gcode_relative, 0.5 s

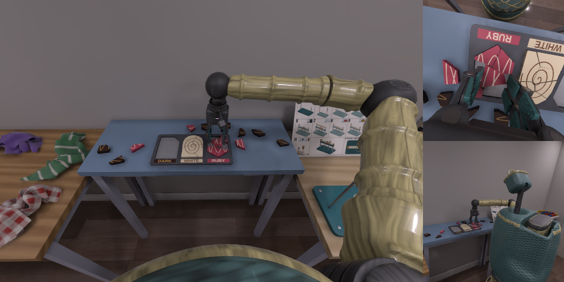R 647 -197 66, 0 0 -100, 38 92 0, 49. Head -16 44. Camera 129 -24 566, 69 -20 -69, -28 -96 0

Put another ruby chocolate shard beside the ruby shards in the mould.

G91 G1 X-7.0 Y-16.9 Z-6.1 A-0.1 B-0.3 C5.0 S44.7
